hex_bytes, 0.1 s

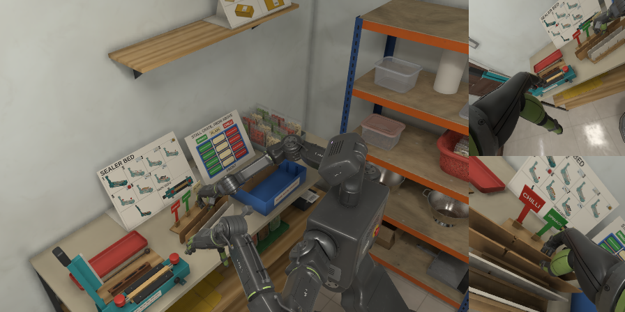R -172 1280 1339, -10 99 8, -83 -13 54, 13, tips 15 33 124, 24 61 125, 6 61 125, -10 40 66, -22 39 59. L -110 1017 850, 0 100 0, 82 0 -58, 96, tips 15 12 123, 21 -106 124, 4 -106 125, -13 -107 122, -28 -104 102. Base. Camera 1361, -2 60 80, 100 4 0

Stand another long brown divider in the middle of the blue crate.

800800800800800800F2880081F8008007E78008007E7800800800800800800800800800800800800800000800800800800800800800800800800800800800800800800800800
